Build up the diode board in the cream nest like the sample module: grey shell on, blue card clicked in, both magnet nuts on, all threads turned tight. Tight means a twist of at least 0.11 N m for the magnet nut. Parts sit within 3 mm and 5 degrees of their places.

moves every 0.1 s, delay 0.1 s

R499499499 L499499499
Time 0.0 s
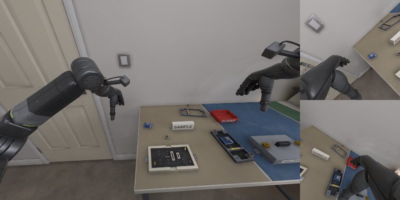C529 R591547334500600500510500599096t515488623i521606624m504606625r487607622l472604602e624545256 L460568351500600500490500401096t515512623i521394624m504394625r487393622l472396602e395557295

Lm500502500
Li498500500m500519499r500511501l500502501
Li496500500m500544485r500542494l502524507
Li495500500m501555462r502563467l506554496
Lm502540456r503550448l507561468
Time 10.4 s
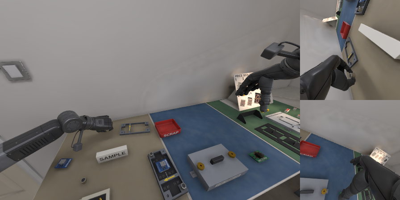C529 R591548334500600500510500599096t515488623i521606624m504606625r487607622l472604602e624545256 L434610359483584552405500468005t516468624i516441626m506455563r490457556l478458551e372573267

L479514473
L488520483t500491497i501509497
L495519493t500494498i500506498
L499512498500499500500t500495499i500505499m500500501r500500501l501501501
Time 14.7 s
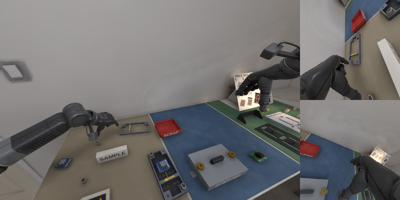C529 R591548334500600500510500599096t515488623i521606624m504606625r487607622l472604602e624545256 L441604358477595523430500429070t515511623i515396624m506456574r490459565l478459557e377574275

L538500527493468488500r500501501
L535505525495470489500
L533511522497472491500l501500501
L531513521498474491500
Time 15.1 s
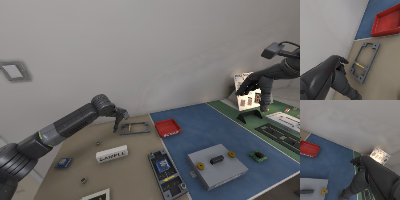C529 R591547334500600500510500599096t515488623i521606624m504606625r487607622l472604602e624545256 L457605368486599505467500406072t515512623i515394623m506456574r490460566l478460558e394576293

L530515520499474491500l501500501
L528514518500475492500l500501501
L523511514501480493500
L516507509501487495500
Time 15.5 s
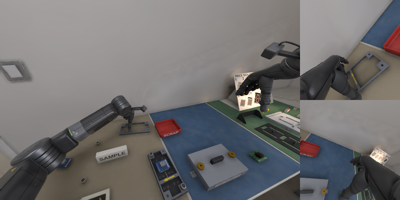C529 R591548334500600500510500599096t515488623i521606624m504606625r487607622l472604602e624545256 L469611376497600500502500400072t515512623i515394623m506456574r490460566l478461560e410580301

L507503504500493497500
L502500501
Ll501500500
hold
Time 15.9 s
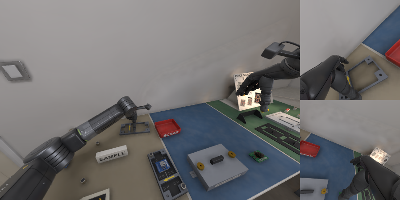C529 R591547334500600500510500599096t515488623i521606624m504606625r487607622l472604602e624545256 L473613378500600500511500401072t515512623i515394623m506456574r490460566l478461560e416581303

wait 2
Li501500500m500500502
Li503500500m499498515r500501506l500501502
Li504500501m498484537r499495532l502504516
Li505499501m498451546r497466553l498485541
Lm499442533r496443546l493450544
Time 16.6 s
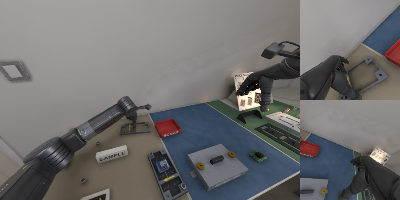C529 R591548334500600500510500599096t515488623i521606624m504606625r487607622l472604602e624545256 L473612378500600500510500401073t515512623i518394624m505454593r490462577l480463565e416581303

Lm500460512r498440521l492437525
Lm500479501r501468503l494453502
Lr501485498l499479493
Lr501494499l500491495
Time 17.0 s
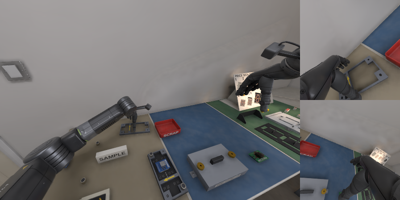C529 R591548334500600500510500599096t515488623i521606624m504606625r487607622l472604602e624545256 L473613378500600500510500401096t515513623i521396625m504398626r487399623l472404607e416581303

hold
hold
Ll500500501
L499500499
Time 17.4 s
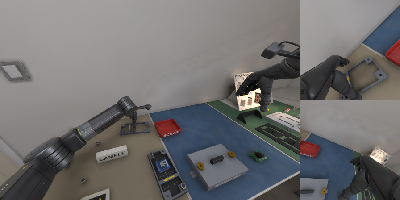C529 R591548334500600500510500599096t515488623i521606624m504606625r487607622l472604602e624545256 L473612378500600500510500401096t515513623i521396625m504394626r488393622l472396602e416581303

L499504499l500501500
L498509499
L498514499501499501500l500498499e499504498
L498517499
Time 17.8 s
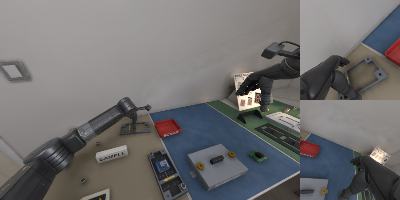C529 R591548334500600500510500599096t515488623i521606624m504606625r487607622l472604602e624545256 L473614378500600500510500401096t515513623i521396625m504394626r488393622l472399604e415582303

L499515498
L499512498
L499506499
hold
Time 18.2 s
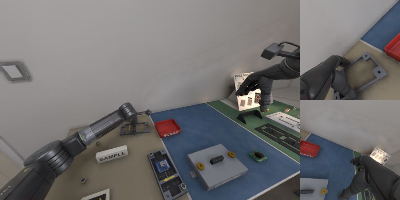C529 R591548334500600500510500599096t515488623i521606624m504606625r487607622l472604602e624545256 L472621378499600500511501401096t515513623i521396625m504394626r488393622l472396602e415584302

hold
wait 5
L499499499499500499500t500492502i500503501m500503500r500503500l500502501
Lt500490502i500505501m500505500r500505500l500503502
Lr500505500
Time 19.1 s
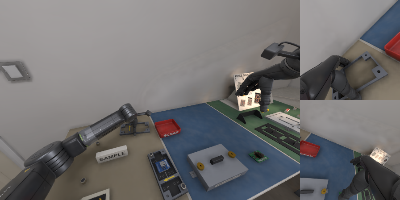C529 R591548334500600500510500599096t515488623i521606624m504606625r487607622l472604602e624545256 L472622378500600500511500401096t515511623i521396625m504394626r488394622l472397603e415585302

Lt500499500i500498499m500504500r500505500
Lm500504500r500505500l500503501
L499499500m500504500r500505500l500503502
Lm500504500r499500500
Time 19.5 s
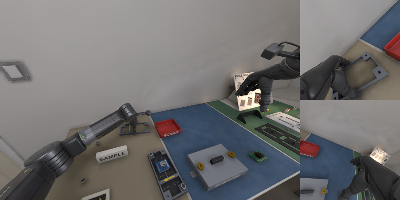C529 R591548334500600500510500599096t515488623i521606624m504606625r487607622l472604602e624545256 L472622378500600500511500401093t515508624i521400626m504401626r488401621l472401605e415585302

Lt500498501m500504500r500499500
Lt500493502i500498500m499500500r500501500l500502501
L500495499t500484503i500502501m500502500
L500489499t500476503i500507502m500504500r500503500
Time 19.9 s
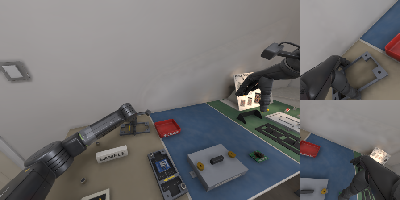C529 R591548334500600500510500599096t515488623i521606624m504606625r487607622l472604602e624545256 L472621378500600500511500401093t516508624i521399626m504401625r488401621l472403606e415585302

L500476499t499477502i500509502m501508500r500505501
L499462499t499479501
L499451499
L499450499e503474507
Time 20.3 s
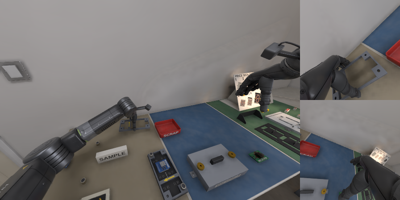C529 R591548334500600500510500599096t515488623i521606624m504606625r487607622l472604602e624545256 L472611378500600500511500401089t516505625i521400626m504401625r487401621l472404606e415581303

L499456499t498480502
L499468499
L500482499
hold
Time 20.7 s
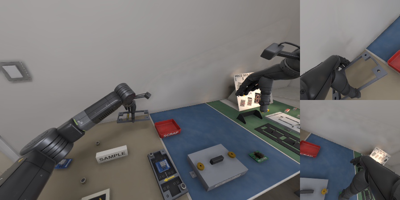C529 R591548334500600500510500599096t515488623i521606624m504606625r487607622l472604602e624545256 L472596378500600500511500401090t515505625i521400626m504401625r487401621l472404606e416573305

hold
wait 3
L498499499
hold
hold
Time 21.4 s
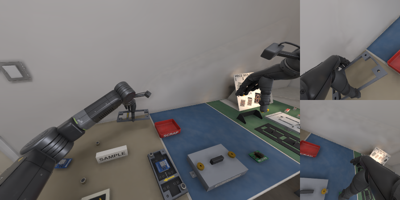C529 R591548334500600500510500599096t515488623i521606624m504606625r487607622l472604602e624545256 L472595378500600500511500401090t515505625i521400626m504401625r487401621l472404606e417572305

L499499499
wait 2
B499497504
B495489516
B491476532
B487464548
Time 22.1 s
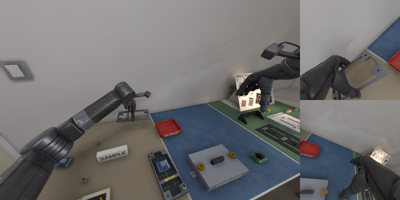C529 R591548334500600500510500599096t515488623i521606624m504606625r487607622l472604602e625545255 L473595378500600499511499401090t515505625i521400626m504401625r487401621l472404606e418572305

B484454560
B482448568
B482447570
B483449568
